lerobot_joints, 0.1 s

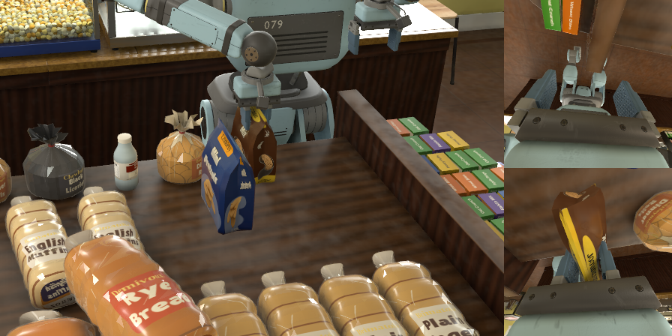R joints 123 40 -124 97 -66 78 47, 618 -275 127, 0 0 -100, -1 -100 0, 32. L joints 115 24 -91 101 -66 95 -102, 509 53 236, 0 0 -100, 0 -100 0, 94. Torso joints 441. Camera 2099 -785 941, -81 28 -51, 30 95 4
{"right_j1.pos": 123.0, "right_j2.pos": 40.5, "right_j3.pos": -123.5, "right_j4.pos": 96.5, "right_j5.pos": -66.3, "right_j6.pos": 77.8, "right_j7.pos": 46.8, "right_grip.pos": 34, "left_j1.pos": 114.6, "left_j2.pos": 24.1, "left_j3.pos": -91.0, "left_j4.pos": 101.1, "left_j5.pos": -66.1, "left_j6.pos": 94.5, "left_j7.pos": -102.3, "left_grip.pos": 100, "t1.pos": 441.2}

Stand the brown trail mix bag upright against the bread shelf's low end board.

{"right_j1.pos": 123.0, "right_j2.pos": 40.5, "right_j3.pos": -123.5, "right_j4.pos": 96.5, "right_j5.pos": -66.3, "right_j6.pos": 77.8, "right_j7.pos": 46.8, "right_grip.pos": 30, "left_j1.pos": 114.6, "left_j2.pos": 24.1, "left_j3.pos": -90.9, "left_j4.pos": 101.1, "left_j5.pos": -66.1, "left_j6.pos": 94.5, "left_j7.pos": -102.3, "left_grip.pos": 100, "t1.pos": 441.2}
